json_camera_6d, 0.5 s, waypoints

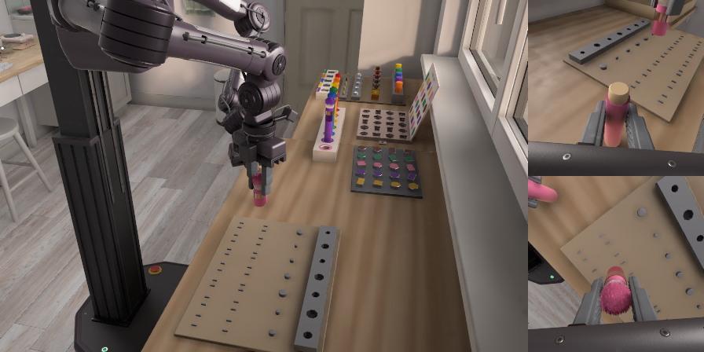R -10 22 1051, 0 87 49, 72 34 -60, 29. L -4 11 1234, 33 79 -52, -93 18 -31, 22. Base. Camera 692, 0 -87 -50
{"right": {"position": [-0.010, 0.022, 1.051], "rotation": [0.690, -0.358, 0.629, 0.724, 0.340, -0.601], "gripper": 0.029}, "left": {"position": [-0.004, 0.011, 1.234], "rotation": [0.148, -0.591, -0.793, -0.932, 0.184, -0.311], "gripper": 0.022}, "base": [0.000, 0.000, 0.000]}

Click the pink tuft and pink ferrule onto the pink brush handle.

{"right": {"position": [-0.005, -0.055, 1.143], "rotation": [0.690, -0.360, 0.628, 0.724, 0.342, -0.599], "gripper": 0.000}, "left": {"position": [-0.004, 0.011, 1.234], "rotation": [0.148, -0.590, -0.793, -0.933, 0.184, -0.311], "gripper": 0.001}, "base": [0.000, 0.000, 0.000]}
